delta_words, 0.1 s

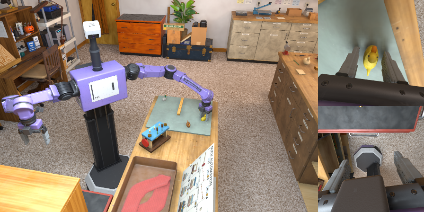R -612 796 878, 0 100 0, -100 0 2, 94. L 341 1101 1468, 0 100 0, 67 0 -74, 48. Base. Camera 1130, 0 56 83, 100 1 0

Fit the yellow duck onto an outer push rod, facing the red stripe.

L right 0 close 40 B500500500
